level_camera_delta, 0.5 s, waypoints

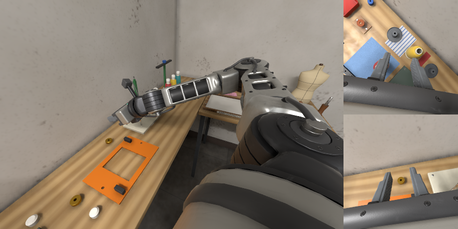R -217 301 407, -80 50 34, 39 0 92, 36. L -476 239 -167, -47 88 -6, -12 0 99, 42. Base. Head -52 36. Camera 1242, 0 59 81, 100 0 0

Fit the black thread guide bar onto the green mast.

R500500498499500500500 L500500499500500500500 B446494628
